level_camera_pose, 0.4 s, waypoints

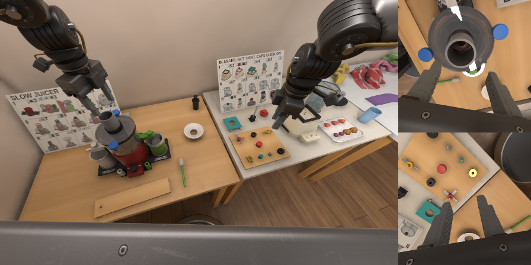R 268 377 332, 0 100 0, -31 0 -95, 35. L -309 320 352, 0 100 0, 24 0 97, 63. Base. Head 1 53. Camera 669, 0 80 60, 100 0 0
R567594333500600500469500405035 L423580338500600500524500597063 B500500500 E500500

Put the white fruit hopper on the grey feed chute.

L441589347500600500524500597009
